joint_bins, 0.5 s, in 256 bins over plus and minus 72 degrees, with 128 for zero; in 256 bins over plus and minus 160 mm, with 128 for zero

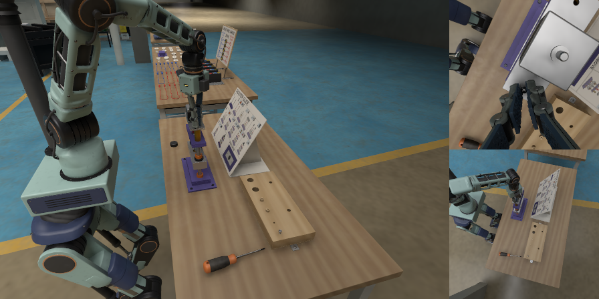R joints 53 29 85 116 -32 65 -87, 404 110 288, 0 1 -100, 72 70 1, 9. Torso joints 358. Base. Camera 278 -740 699, 22 82 -53, 96 -26 0

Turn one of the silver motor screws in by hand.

115 108 102 128 151 119 212 0 128 128 128 128
